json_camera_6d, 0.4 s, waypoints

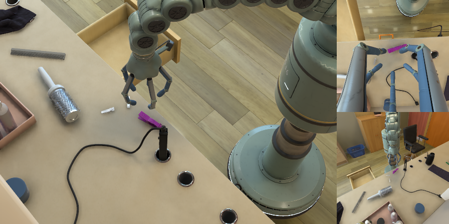R -69 -52 1392, -2 52 85, -24 83 -51, 69, tips 0 -41 192, 38 -12 192, 24 33 192, -24 33 192, -38 -12 192. Camera 2222, 2 -52 -86
{"arm": {"position": [-0.069, -0.052, 1.392], "rotation": [0.969, 0.220, -0.109, -0.245, 0.826, -0.508], "gripper": 0.069, "thumb": [0.000, -0.041, 0.192], "index": [0.038, -0.012, 0.192], "middle": [0.024, 0.033, 0.192], "ring": [-0.024, 0.033, 0.192], "little": [-0.038, -0.012, 0.192]}}

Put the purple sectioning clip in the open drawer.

{"arm": {"position": [-0.070, -0.012, 1.459], "rotation": [0.969, 0.220, -0.110, -0.245, 0.826, -0.508], "gripper": 0.069, "thumb": [0.000, -0.041, 0.192], "index": [0.038, -0.012, 0.192], "middle": [0.024, 0.033, 0.192], "ring": [-0.023, 0.033, 0.192], "little": [-0.039, -0.012, 0.192]}}
